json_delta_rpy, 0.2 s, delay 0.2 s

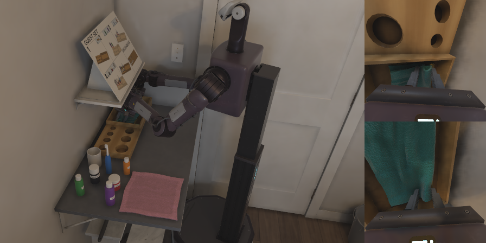R 693 -132 47, 41 1 -91, 86 32 39, 31. L 627 71 45, 41 1 -91, 86 33 39, 29. Base. Camera -297 1380 1160, 31 -76 -57, -90 -43 7

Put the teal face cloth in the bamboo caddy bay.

{"right": {"position": {"x": 3.1, "y": 1.5, "z": 1.9}, "rotation": {"roll": 0.0, "pitch": -0.4, "yaw": 0.1}, "grip": 0.41}, "left": {"position": {"x": 3.0, "y": 1.2, "z": 2.1}, "grip": 0.41}}
